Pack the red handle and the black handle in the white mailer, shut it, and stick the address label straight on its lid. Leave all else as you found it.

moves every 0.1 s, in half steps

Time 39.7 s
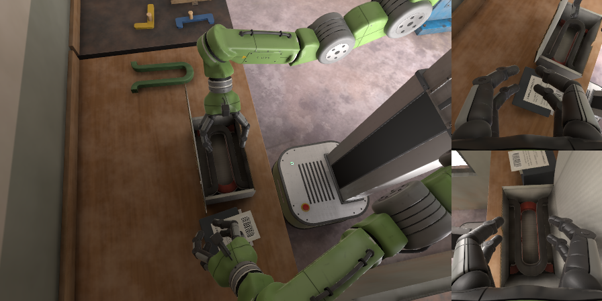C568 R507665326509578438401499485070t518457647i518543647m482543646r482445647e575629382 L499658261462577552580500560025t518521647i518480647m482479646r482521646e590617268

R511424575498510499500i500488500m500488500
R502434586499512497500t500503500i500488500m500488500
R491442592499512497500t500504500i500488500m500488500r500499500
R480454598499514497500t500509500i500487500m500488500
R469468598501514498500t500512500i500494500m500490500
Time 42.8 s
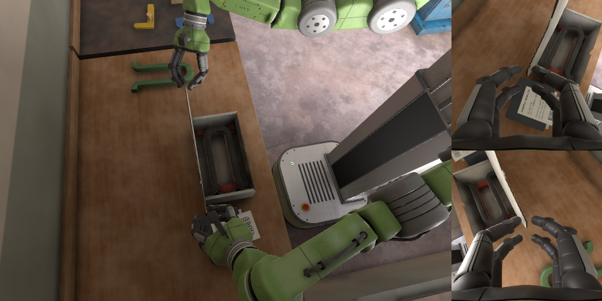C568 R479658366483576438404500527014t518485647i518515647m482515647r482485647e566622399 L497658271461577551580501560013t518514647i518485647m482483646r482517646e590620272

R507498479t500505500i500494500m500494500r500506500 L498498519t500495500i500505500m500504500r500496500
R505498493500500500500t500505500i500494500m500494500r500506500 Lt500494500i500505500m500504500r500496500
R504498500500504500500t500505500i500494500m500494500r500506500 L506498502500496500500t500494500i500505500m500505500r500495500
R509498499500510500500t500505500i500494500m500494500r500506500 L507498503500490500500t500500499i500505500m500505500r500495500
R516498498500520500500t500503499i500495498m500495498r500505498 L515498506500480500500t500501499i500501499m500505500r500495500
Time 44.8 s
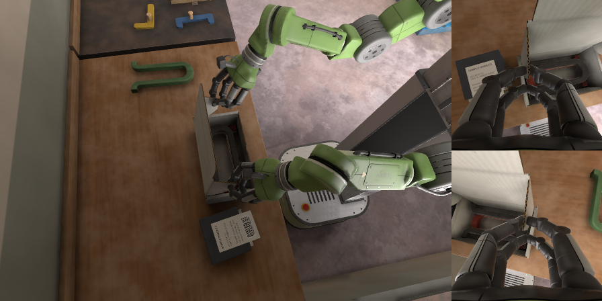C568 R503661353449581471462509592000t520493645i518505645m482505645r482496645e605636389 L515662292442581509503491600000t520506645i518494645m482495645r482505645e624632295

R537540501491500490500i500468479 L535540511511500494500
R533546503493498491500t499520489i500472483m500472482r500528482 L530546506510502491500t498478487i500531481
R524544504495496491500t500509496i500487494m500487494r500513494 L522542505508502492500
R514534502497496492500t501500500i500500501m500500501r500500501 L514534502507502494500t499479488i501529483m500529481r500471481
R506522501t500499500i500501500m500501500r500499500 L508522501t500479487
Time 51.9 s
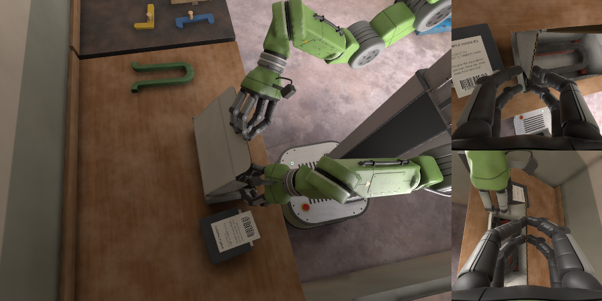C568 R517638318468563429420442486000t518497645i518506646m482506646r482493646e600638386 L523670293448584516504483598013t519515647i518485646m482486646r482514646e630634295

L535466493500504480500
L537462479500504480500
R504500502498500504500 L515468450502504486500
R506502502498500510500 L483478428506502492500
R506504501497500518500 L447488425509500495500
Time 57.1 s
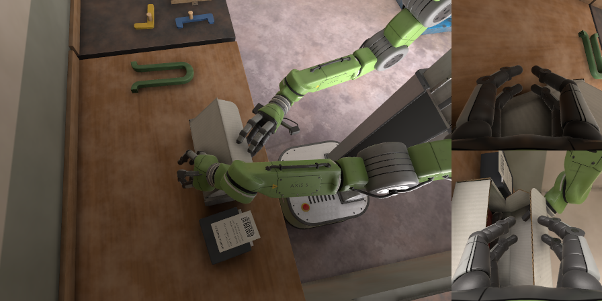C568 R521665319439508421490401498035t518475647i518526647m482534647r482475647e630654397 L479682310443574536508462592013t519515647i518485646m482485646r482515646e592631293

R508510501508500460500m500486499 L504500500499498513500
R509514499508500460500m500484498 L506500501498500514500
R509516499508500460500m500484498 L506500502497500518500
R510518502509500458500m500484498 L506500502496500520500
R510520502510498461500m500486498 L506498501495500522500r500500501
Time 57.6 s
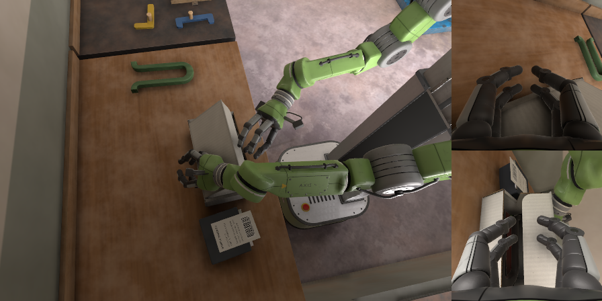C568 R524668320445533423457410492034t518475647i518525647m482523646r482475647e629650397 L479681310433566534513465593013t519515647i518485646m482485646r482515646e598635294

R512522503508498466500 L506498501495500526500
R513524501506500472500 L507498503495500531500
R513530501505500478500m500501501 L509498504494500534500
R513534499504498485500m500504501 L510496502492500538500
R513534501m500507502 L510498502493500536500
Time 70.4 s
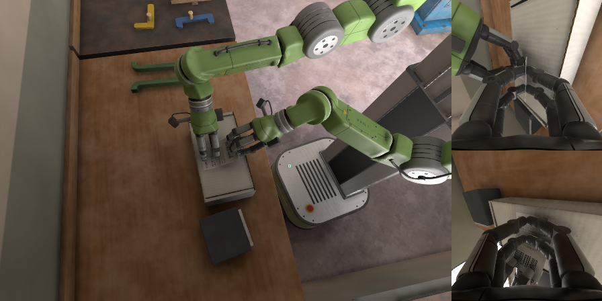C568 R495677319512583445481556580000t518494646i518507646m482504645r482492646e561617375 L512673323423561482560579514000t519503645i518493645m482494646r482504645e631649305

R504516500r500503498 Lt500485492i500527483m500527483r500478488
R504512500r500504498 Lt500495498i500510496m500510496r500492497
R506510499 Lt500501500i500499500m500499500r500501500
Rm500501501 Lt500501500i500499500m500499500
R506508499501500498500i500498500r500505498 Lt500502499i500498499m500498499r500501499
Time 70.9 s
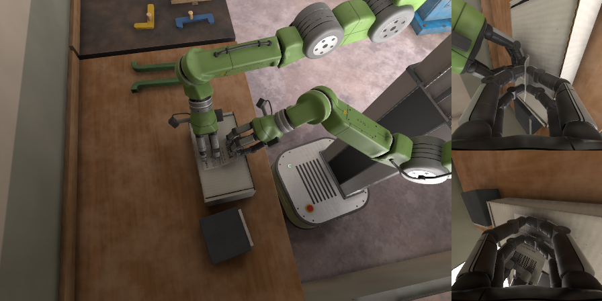C568 R495678319512583445481556580000t518493646i518505645m482502644r482490646e561617375 L512673323423561482560579514000t519506646i518492646m482492646r482506646e630649305

Ri500499500 Lt500502499i500498499m500498499r500502499
Lt500506500i500494500m500494500r500507500
Lt500514501i500488501m500489501r500515501
Rt500503499 Lt500517501i500489501m500489501r500518501
Rt500502499 Lt500515500r500516500
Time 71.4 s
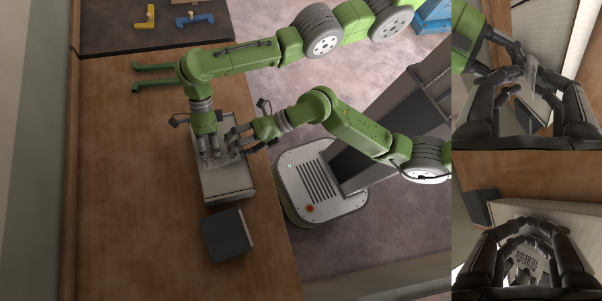C568 R495678319512583445481556581000t518493646i518505645m482503644r482491646e561617375 L512673323423561482560579514026t519523646i518481646m482481646r482522646e630649305

Lt500510500r500511500
Lm500498500
Ri500501500 Lt500497499i500506498m500506498r500495498
Lt500485497i500517494m500518494r500480495
Rr500504498 Lt500477492i500528487m500529487r500468488
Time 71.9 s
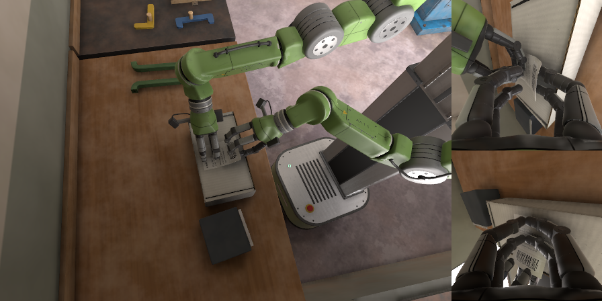C568 R495678319512583445481556581000t518492646i518505645m482503644r482491646e561617375 L512673323423561482560579514014t519519644i518489643m482490643r482518644e630649305

Lt500478491i500527486m500528485r500469486
Lt500493498i500510496m500510496r500487495
Rm500502501 Lt500497501i500502502m500504500r500493499
Lt500501502i500498503m500500502r500498501
Lt500504502i500496503m500497502r500502501
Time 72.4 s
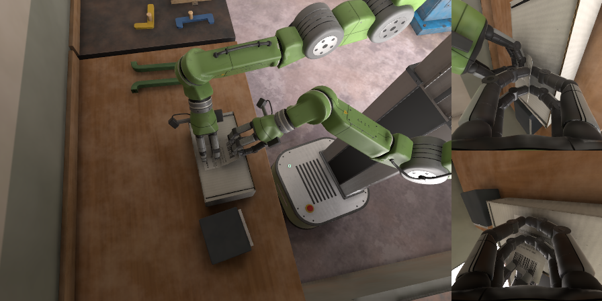C568 R495678319512583445481556581000t518492646i518505645m482503644r482490646e561617375 L513673323423561482560579514000t519512644i518497641m482497641r482510643e631649305

Lt500505502i500494502m500496502r500504502
Lt500506502i500492503m500494502r500506502
Li500492503m500493503
Rt500502499 Lt500503501i500494503m500493503r500504501
Li500496502
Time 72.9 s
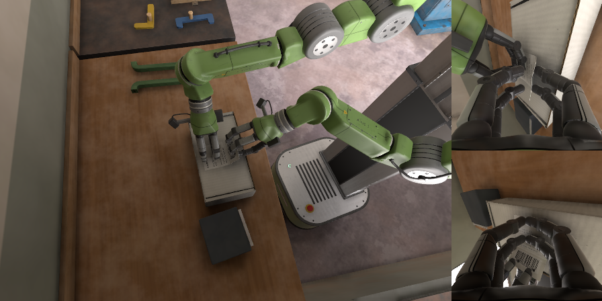C568 R495678319512583445481556581000t518492646i518505644m482504644r482491646e561617375 L512673323423561482560579514015t519518646i518488645m482489645r482517646e630649305

Li500497501m500497501
Rt500502499 Lt500501501r500502501
Lm500498500
Rm500499500 Lt500501500
Ri500501501
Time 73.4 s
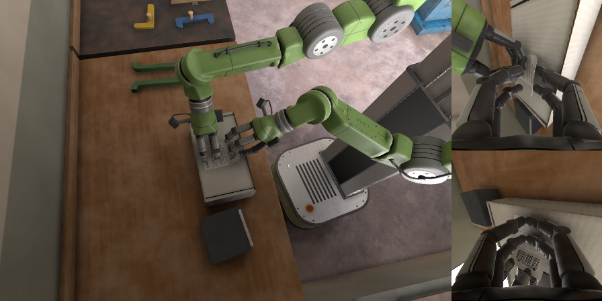C568 R495678319512583445481556581000t518492646i518505644m482505645r482491646e561617375 L512673323423561482560579514019t519520647i518485646m482486646r482519647e630649305

Rt500502499 Lm500499501
Rr500504499 Li500499501r500501500
hold
Rt500502499 Li500499500
hold
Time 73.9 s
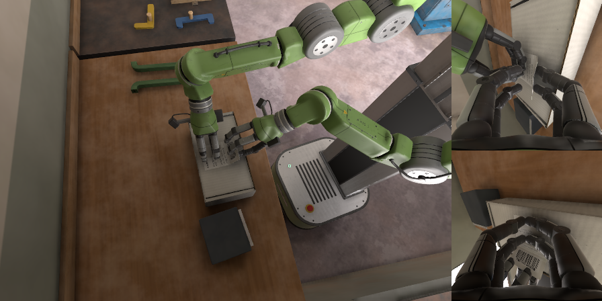C568 R495678319512583445481556581000t518492646i518504645m482504645r482491646e561617375 L512673323423561482560579514020t519521646i518485646m482485647r482519647e630649305

Ri500502501
hold
Ri500502500
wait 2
Ri500502501
hold
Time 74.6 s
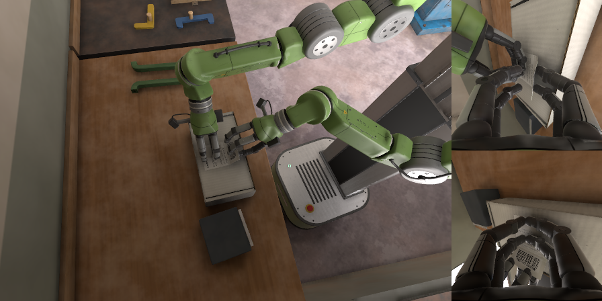C568 R495678319512583445481556581000t518492645i518505644m482504645r482491646e561617375 L512673323423561482560579514020t519521646i518484646m482485647r482519647e630649305

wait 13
Rr500504498
hold
hold
hold
hold
hold
hold
L509498501
L517498503
L527496505
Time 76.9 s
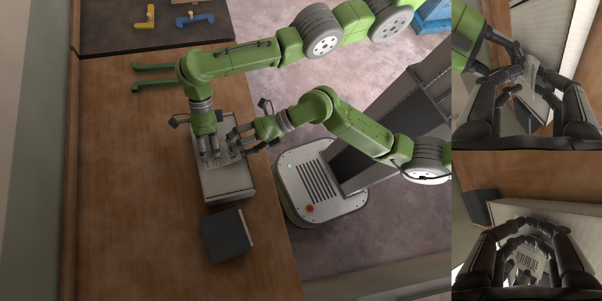C568 R495678319512583445481556581000t518492645i518505644m482504644r482491646e561617375 L514673323423561482560579514021t519521647i518484646m482485647r482520647e632649305

L533494507
L532496506
Rt500502499 L523496505
L511498502
hold
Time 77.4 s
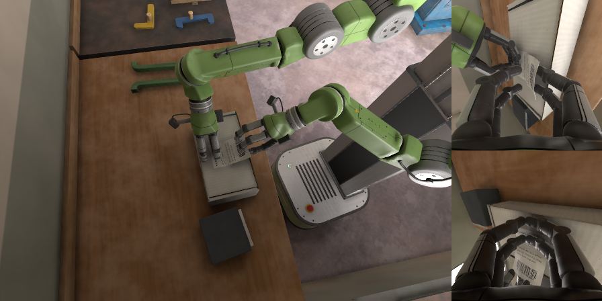C568 R495678319512583445481556581000t518492645i518504644m482504645r482491646e561617375 L520672325423561482560579513020t519520646i518484646m482485647r482520647e636650303

L503500499
hold
Lt500499500i500502500m500502499r500498499
R504496500 L498496499t500495498i500507497m500508497r500492497
R504486505 L497494498t500491497i500513495m500513495r500486495
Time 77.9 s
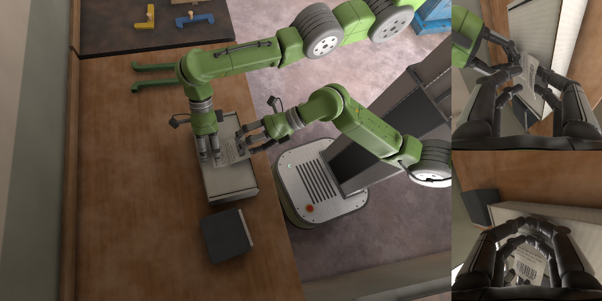C568 R495678319512583446481556581000t518492645i518505645m482505645r482492646e561617375 L519672325423561482560579514016t519519646i518486646m482487646r482518646e636650303

R504478524e504500512 L497492498t500490497i500514494m500514494r500485495
R503476547t500510495i500488493m500486492r500516492e508504521 L498492499t500495498i500509496m500509496r500491496
R503484566t500493501i500506502m500505501r500496501 L498492499t500498500i500504500m500505499r500496499
R503492570t500495502i500505503m500504502r500498502 L496488500t500501501i500500501m500502500r500499500
R504506557t500495502 L489482498t500502502i500498502m500500501r500502501
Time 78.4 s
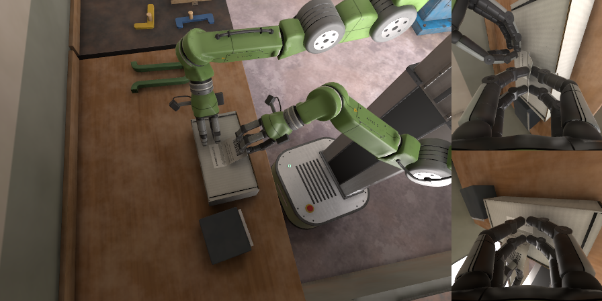C568 R496674331512583445481556581004t518489646i518509646m482507645r482491646e564618381 L518670324423561482560579514000t519512644i518497642m482496643r482510644e634649304

R502514534t500498501i500501501 L483476497t500503502i500496502m500498501r500503501
R501520517t500501500i500497500m500499500r500503500 L480474494t500502501r500502501
R500520504m500498500 L478474493i500497502m500497502
R503514499t500502500i500496500m500497500r500503500 L481474493i500498502m500497502
Rt500502500 L484478495i500498501
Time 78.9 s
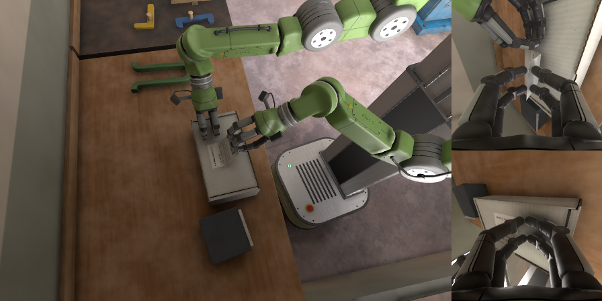C568 R495678336513583445481556581000t518489646i518505646m482506646r482492647e563619383 L512664323423561482560579514006t519514645i518492645m482493645r482513645e629647306

Rt500503500i500501501r500503499 L489482495t500501501i500498501m500498501r500501501
Rt500503500 L490484496
Rt500504500i500501501 L493486496m500498501
Rt500504500m500499500 L495490497i500499500r500501500
Rt500503498i500497498m500496498r500506497
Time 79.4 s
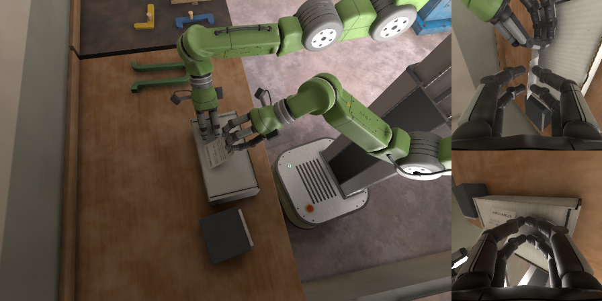C568 R495678337512583445481556581000t518491647i518504646m482506646r482492647e563619383 L509660322423561482560579513009t519515646i518490646m482491646r482514646e625646306

Rt500504498i500495498m500495498r500508497
hold
hold
R504500498 L507504500
R504496498t500503498i500496498 L509510501
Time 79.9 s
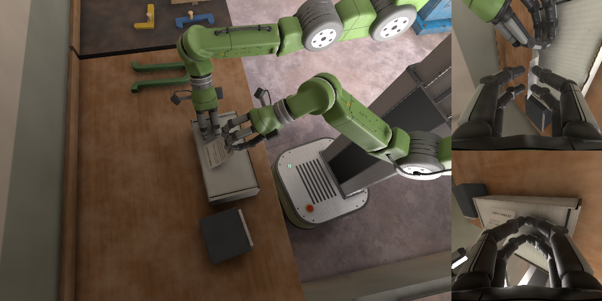C568 R495678336513583445481556581000t518491647i518504646m482505646r482493647e563619383 L509660322423561482560579514009t519515646i518490646m482491646r482515646e626646306

R503476495r500506497 L512518503
R500454493i500496498 L515524502503498499500
R497446489 L518526502
R496452483500498500500i500497499 L517528503500500500500
R502470471m500496498 L515528502
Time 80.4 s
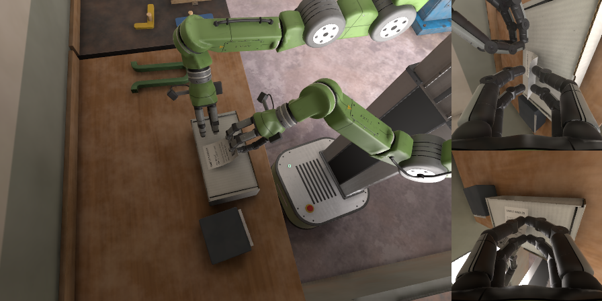C568 R494669334513583445481556581000t518491646i518504646m482506646r482493647e563614382 L513667323424562482560579515009t519515646i518490646m482491646r482515646e629648305

R509490456 L512526503
R518504438 L509520501
R521512428 L507512500
R519528448
R510540476m500496498r500505497 L503500499
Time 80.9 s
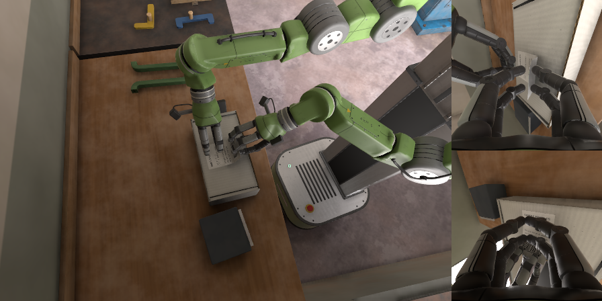C568 R497670321514583446481556581000t518491646i518504646m482506646r482494647e563615376 L514672324423562482560579514009t519515646i518490646m482491646r482515646e632649305

R504540493
R504530498
R503522499r500505498
R503518499 Lt500501500
Rm500498499r500505498 Lt500502500i500498500m500498500r500501500
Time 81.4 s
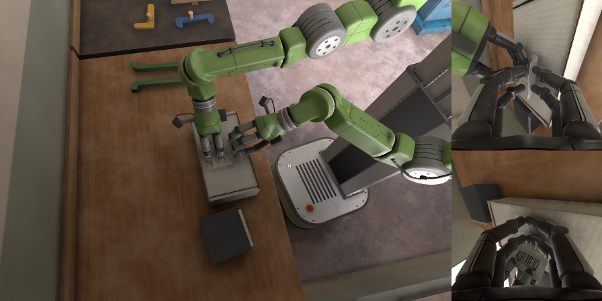C568 R498678319513583445480556580000t518491646i518504646m482504645r482492647e563618376 L514672324423562482560579514010t519516647i518490646m482491646r482515646e632649305

R504508500t500503499 L501498498t500502500i500497500m500497500r500502500
Ri500498499 L498498499t500503500i500496500m500496500r500503500
Rt500503498r500506497 L498496499t500506500i500492500m500492500r500506500
Rt500503498m500501500r500505497 Lt500512499i500486500m500485500r500513499
L501496498t500516499i500484500m500484500r500518499
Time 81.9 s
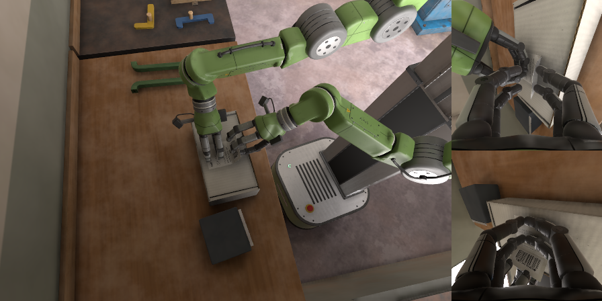C568 R498678319513583445480556580000t518490646i518503645m482503644r482491647e563618376 L514671324423562482560579514026t519524647i518481646m482482646r482523646e631649305

Rt500503499r500505498 L499496497t499514499m500488500r500516499
L498496499t499509499r500512499
Rt500502499i500499499 Lt500503500i500501500m500502500r500504500
L501498498t500492499i500511498m500512497r500488499
Lt500481497i500524493m500524492r500473495
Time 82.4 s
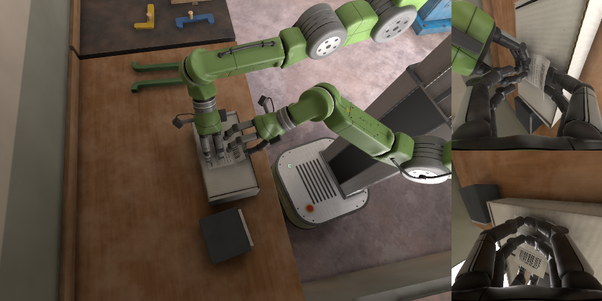C568 R498678319513583445480556581000t518490646i518503645m482503644r482491646e563618376 L514671324423562482560579514047t518536646i518473646m482474646r482535645e631649305

Lt500473493i500533487m500533486r500462488
Rr500505498 Lt500483496i500521492m500520492r500475492
Ri500499500 Lt500494500i500508499m500507500r500489498
Rm500503502 Lt500505504i500493506m500495506r500503504
Rr500505498 Lt500507504i500491506m500494505r500506504
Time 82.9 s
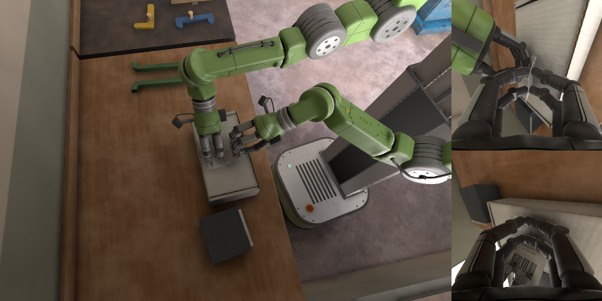C568 R498678319513583445480556580000t518490646i518503645m482502643r482490647e563618376 L514671323424562482560579514000t518514642i518498639m482497639r482511642e631649305

Lt500508503i500489505m500493503r500508503
Lt500505502m500493503
Lt500500501i500498502m500497502r499500501
Li500499501r499499500
Lt500499500m500499501r499499500
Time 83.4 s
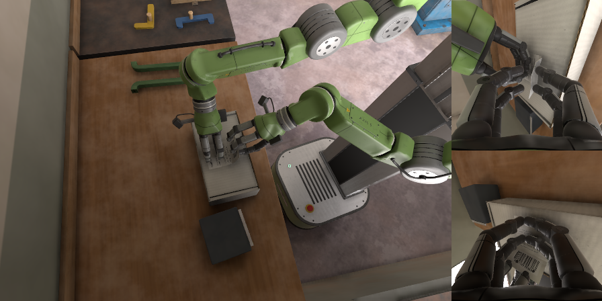C568 R498679319513583445480556580000t518490646i518503645m482504644r482491647e563618376 L514671323423562482560579514017t518520646i518487645m482489645r482518646e631649305

Lr499501500
Li500499501m500498501
Lt500501501i500498501
hold
hold
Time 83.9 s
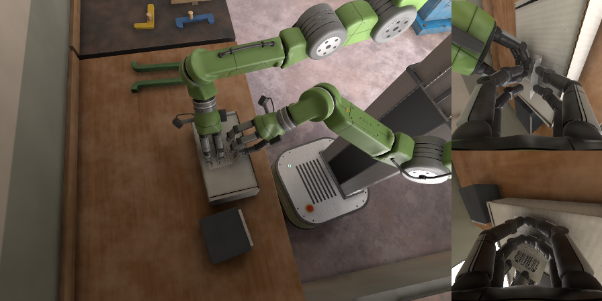C568 R498679319513583445480556580000t518490646i518503645m482504644r482491647e563618376 L514671323423562482560579514019t518521646i518486646m482487646r482520646e631649305

hold
Lt500501500
Rt500502499
Lm500499500
Ri500501500
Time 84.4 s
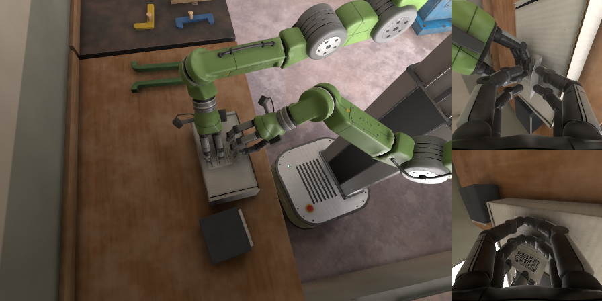C568 R498679319513583445480556580000t518490646i518503645m482504644r482491647e563618376 L514671323423562482560579514020t518521647i518486646m482487646r482520646e631649305

hold
hold
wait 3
R508504505
R511504509 L503498499
R508504521e505510510 L506498499
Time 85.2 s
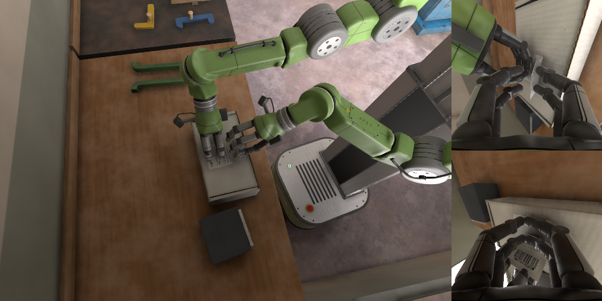C568 R498678320513583445480556580000t518490646i518503644m482503644r482491647e564618376 L514671323423562482560579515020t518522647i518486646m482486646r482520646e631649305

R503504528e503510511
R507504504 L506498499
R513504472i500499500 Lr499500500
R517506451i500499500
R517506451t500502499
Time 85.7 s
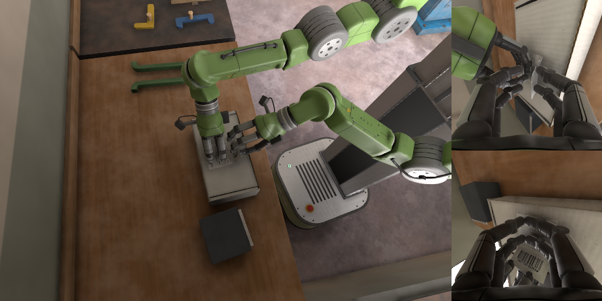C568 R500678316513583446480556581000t518490646i518503645m482504644r482491647e565619375 L514671323423562482560579514021t518522647i518486646m482486646r482521646e631649305

R509506478i500499500
R500504507
R492492521
R487484520
R483488508 L503500499
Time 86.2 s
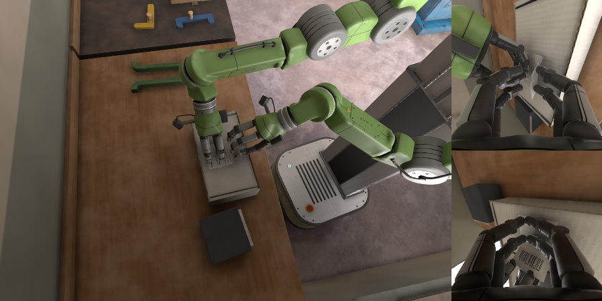C568 R498677318513583446481556581000t518490646i518504645m482506645r482492646e564618375 L514670323423562482560579514021t518522647i518486646m482486646r482520646e631649305

R484504499 L503500499
R490512496t500503499
R498514499 Li500499500
Lt500503500i500495501m500495501r500503501
R504508500i500499500 Lt500508500i500487501m500486501r500509501
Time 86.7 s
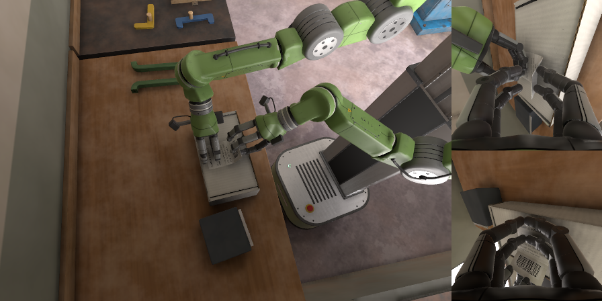C568 R496678317513583445480556580000t518490646i518503645m482505644r482492646e561617374 L514670323423562482560579514025t518524647i518483647m482484646r482521647e631649305

Lt500511500i500482500m500482500r500513500
Lt500509500m500485500r500512500
Lt500507500r500511500
Rm500501500 Lt500505500r500509500
Rt500502499 Lt500502500r500507500
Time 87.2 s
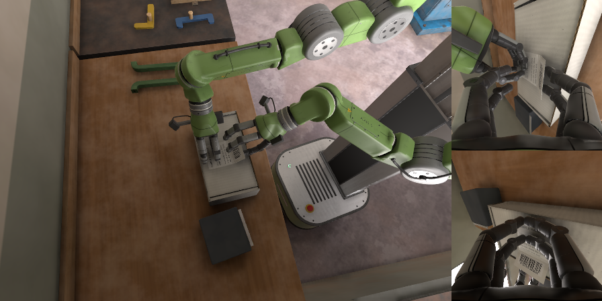C568 R496679317513583446480556580000t518490646i518502645m482504644r482492646e561618374 L514671323424562482560579514053t518536647i518467647m482467647r482536646e631649305

Lt500499500r500504500
Li500502500m500502500r500501500
Ri500501500 Lt500495499i500507499m500507499r500493500
Lt500493499i500510498m500511498r500488499
Lt500496499i500507499m500507499r500491499
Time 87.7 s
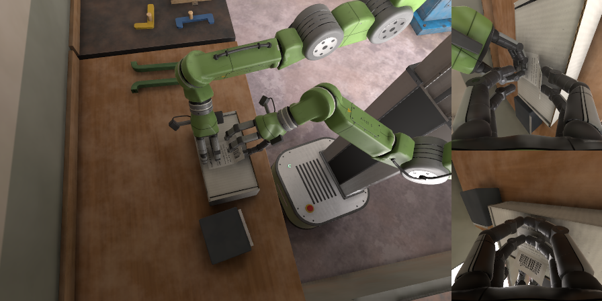C568 R496679317513583446480556581000t518490646i518502644m482504644r482492646e561618374 L514671323423562482560579514040t518530646i518474645m482474646r482531646e631649305

Lt500497500m500504500
L506498502t500498500r500497500
Rr500503498 L512496503r500499500
Rm500502500 L515496502i500500501
L515496502m500499500
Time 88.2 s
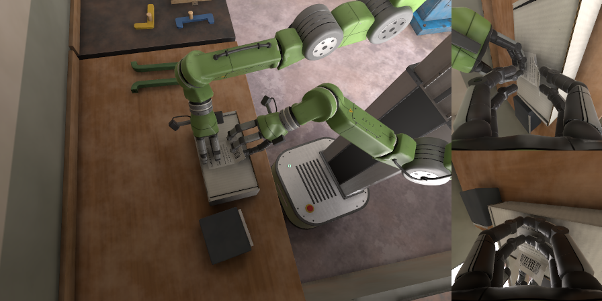C568 R496679317513583446480556581000t518490646i518502644m482504643r482491646e561618374 L516671324423561482560579514037t518528646i518475646m482476646r482530647e632650304

L513494501r500497499
Rm500502501 Lt500503501i500494501m500493501r500501500
Rr500503499 Lt500506501i500491501m500490501r500506501
Li500492500r500507500
Lr500507500
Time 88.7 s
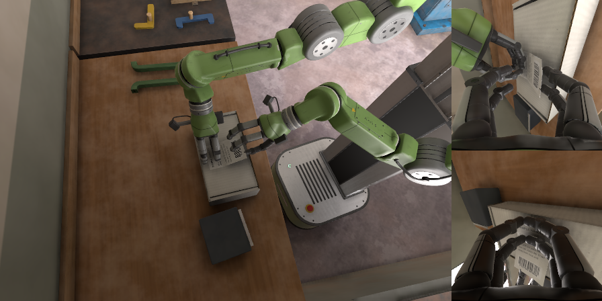C568 R496679317513583446480556581000t518490646i518503644m482504644r482491646e561618374 L517670324423562482560579514050t518533647i518467647m482467647r482533647e633650304

hold
hold
Lr500502499
hold
Lr500501499
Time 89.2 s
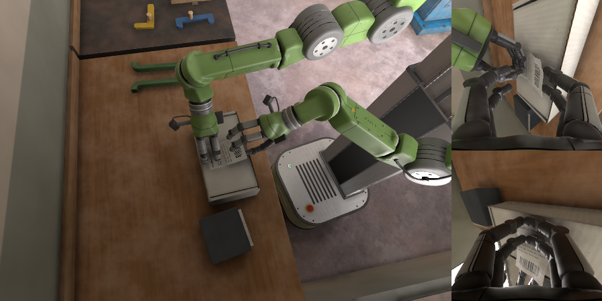C568 R496679317513583446480556581000t518490646i518503644m482504644r482491646e561618374 L517670324423562482560579514051t518534647i518466646m482466647r482536646e633650304

hold
hold
Lr500499500
hold
hold
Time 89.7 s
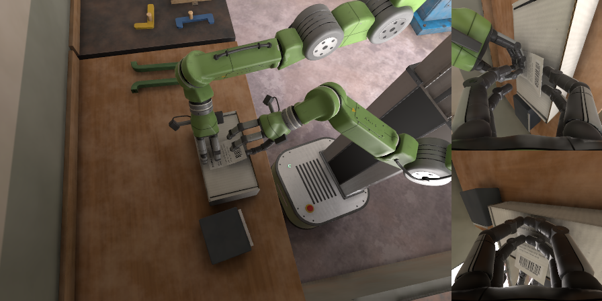C568 R496679317513583446480556581000t518490646i518503644m482504644r482491646e561618374 L517670324423562482560579514051t518534647i518466646m482466647r482535646e633650304

Lr500499500
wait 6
Rr500504499
hold
hold
L506500502
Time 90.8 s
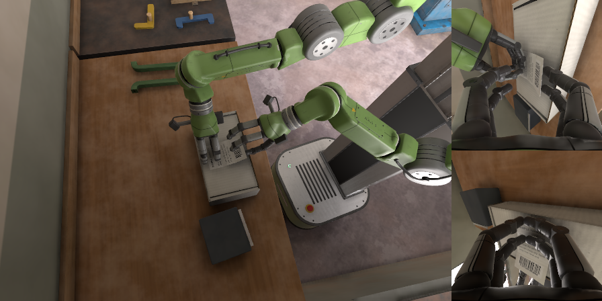C568 R496679317513583446480556581000t518490646i518503644m482504644r482492646e561618374 L517670324423562482560579514051t518534647i518466646m482466647r482535646e633650304

L511500502
L512500503
L512500503
hold
hold
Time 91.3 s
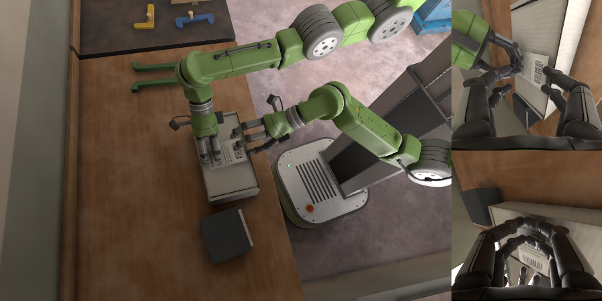C568 R496679317513583446480556581000t518490646i518503644m482504644r482492646e561618374 L519670325423562482560579514051t518534647i518466646m482466647r482535646e635650304

hold
hold
hold
R503504499 L504500500
R504496500 L517496503
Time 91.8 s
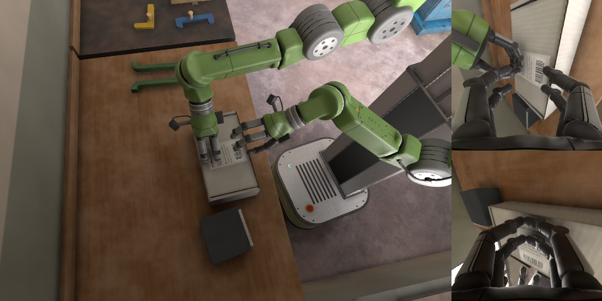C568 R496679317513583446480556581000t518490646i518503644m482504644r482492646e561617374 L519670325423562482560579514051t518534647i518466646m482466647r482535646e635650304

R507486500 L532488506
R519484503 L548480507
R532492506t500506498i500493497m500493497r500508496 L559476500501500498500t500503500i500497500m500497500r500502500
R531508508t500515492i500480488m500480488r500521487 L553472476502500494500t500509500i500492500m500492500r500507500
R525518506t500517491i500477486m500477486r500524485 L539470454502498489500t500509500i500491500m500491500r500508500
